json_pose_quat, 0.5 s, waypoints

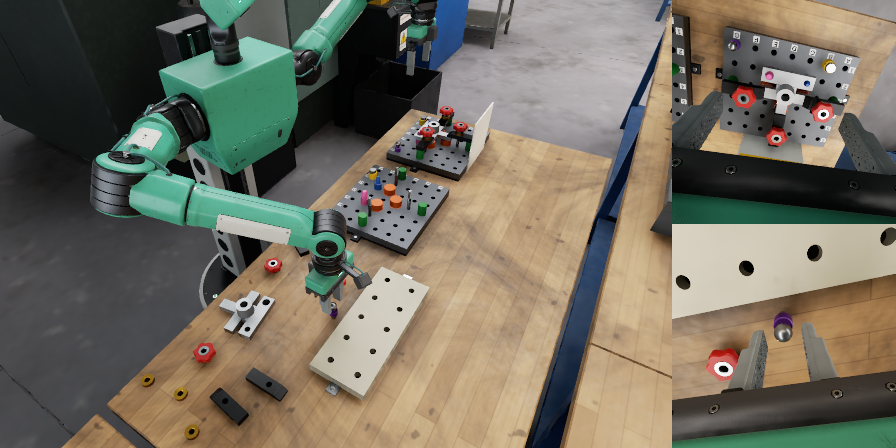R 659 -270 60, 0 0 -100, 12 -99 0, 33. L 386 453 286, 0 -1 -100, -18 98 0, 110. Base. Camera 1070 -683 824, -50 54 -67, 75 66 -4
{"right": {"position": [0.659, -0.270, 0.060], "rotation": [0.001, 0.998, 0.061, 0.000], "gripper": 0.033}, "left": {"position": [0.386, 0.453, 0.286], "rotation": [0.001, 0.090, -0.996, 0.003], "gripper": 0.110}, "base": [0.000, 0.000, 0.000]}

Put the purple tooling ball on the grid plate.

{"right": {"position": [0.660, -0.270, 0.031]}}
